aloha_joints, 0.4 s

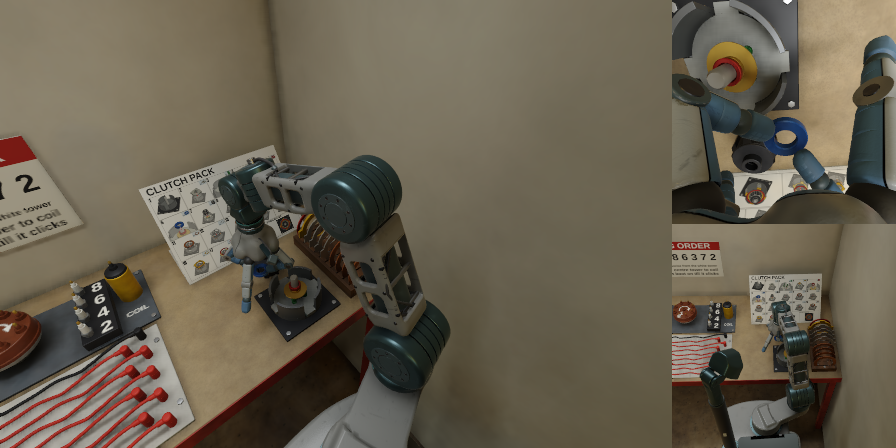R joints 69 -79 18 98 0 63 -29, 507 -86 980, 2 1 -100, 77 64 2, 31, tips 0 -24 127, 105 0 153, 0 25 128, -106 0 152. Torso joints 585. Base. Camera 4 107 1567, 57 -51 -64, -66 -75 0
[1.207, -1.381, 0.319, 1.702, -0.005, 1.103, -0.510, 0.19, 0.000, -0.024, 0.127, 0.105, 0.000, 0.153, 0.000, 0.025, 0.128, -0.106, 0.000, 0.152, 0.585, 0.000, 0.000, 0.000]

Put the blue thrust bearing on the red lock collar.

[1.347, -1.394, 0.215, 1.847, -0.011, 1.073, -0.675, 0.10, 0.000, -0.020, 0.125, 0.104, 0.000, 0.153, 0.000, 0.019, 0.124, -0.103, 0.000, 0.154, 0.585, 0.000, 0.000, 0.000]
